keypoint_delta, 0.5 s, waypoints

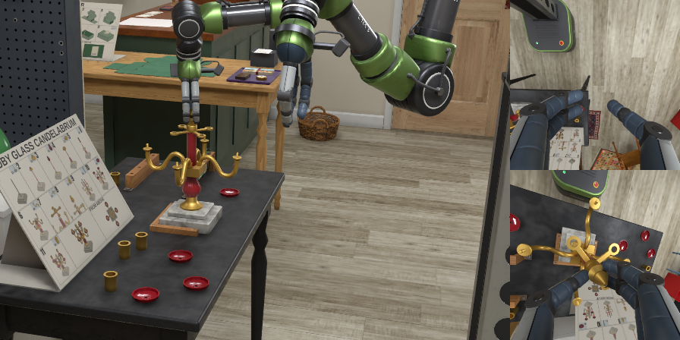R -140 474 1804, 7 95 -30, 8 -30 -95, 17, tips 0 -16 144, 12 19 146, -12 16 146. L 70 305 1211, -1 100 3, -29 3 -96, 34, tips 0 26 146, 12 -25 146, -12 -25 147. Base. Camera 1491, 1 32 95, 100 -3 0

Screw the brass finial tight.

R541498477446498516404509567t500508497i500491498m500495498 L500500500499500496502500504t500500500i500500500m500499500 B500500500
